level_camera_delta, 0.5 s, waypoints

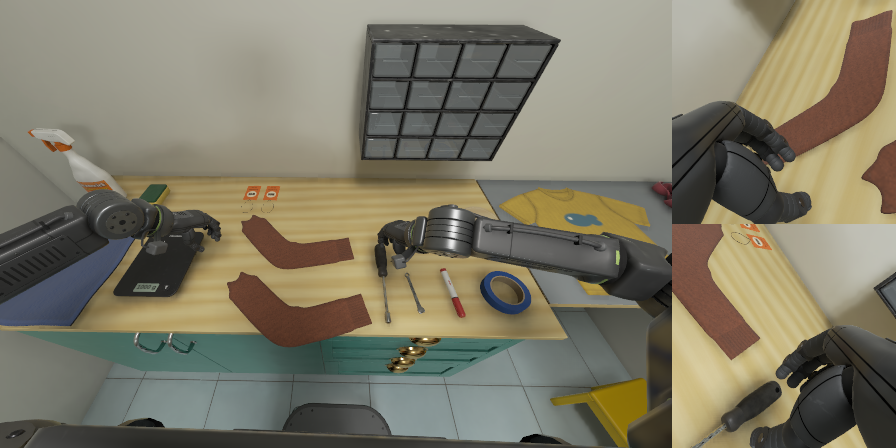R 127 464 318, 1 100 0, -39 0 92, 45, tips 13 10 105, 18 68 106, 3 68 105, -10 68 102, -23 73 92. L -310 464 347, 0 100 0, -55 0 -83, 28, tips 12 -19 104, 18 -59 106, 3 -60 105, -10 -60 102, -23 -62 92. Base. Head 2 49. Camera 1500, 0 75 66, 100 0 0

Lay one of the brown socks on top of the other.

R453552461500510500480t501514499i500489499m500491500r500492500l500488500 L540552482500509500499t500500500i500500499m500500500r500499500l500500500
